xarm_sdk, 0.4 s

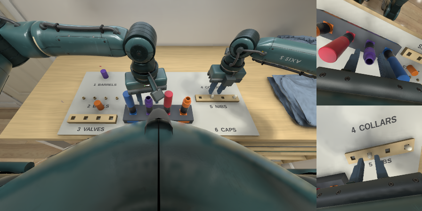R 436 -244 71, 0 0 -100, 0 -100 0, 26. L 345 34 126, 0 -1 -100, -17 98 -1, 44. Base. Head 0 57. Camera 99 0 476, 54 0 -84, 0 -100 0
right.set_servo_cartesian([435.9, -244.5, 71.1, -179.9, -0.1, -0.1])
right.set_gripper_position(202)
left.set_servo_cartesian([344.6, 34.2, 125.7, -179.6, 0.2, -170.0])
left.set_gripper_position(340)
base.move(0.0, 0.0, 0.0)
head.move(0.1, 57.2)

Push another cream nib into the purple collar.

right.set_servo_cartesian([435.9, -244.4, 70.9, -179.9, 0.0, -0.1])
left.set_servo_cartesian([344.4, 34.1, 125.8, -179.4, -0.2, -120.1])
base.move(-0.2, -0.1, 0.0)
